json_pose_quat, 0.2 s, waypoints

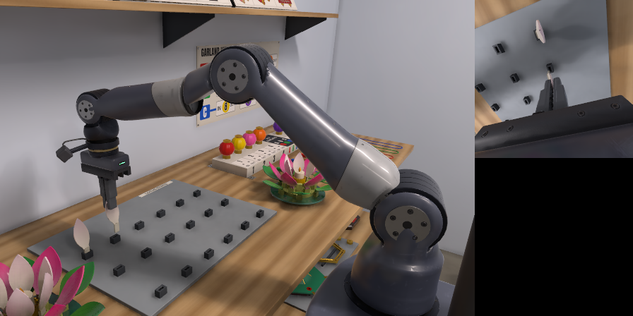R 662 138 105, -6 0 -100, 100 2 -6, 3. Base. Camera -26 664 525, 51 -79 -34, -83 -56 4
{"arm": {"position": [0.662, 0.138, 0.105], "rotation": [0.022, -0.700, -0.714, 0.019], "gripper": 0.003}, "base": [0.000, 0.000, 0.000]}

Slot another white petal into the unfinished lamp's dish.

{"arm": {"position": [0.647, 0.109, 0.126], "rotation": [0.023, -0.730, -0.683, 0.020], "gripper": 0.000}}
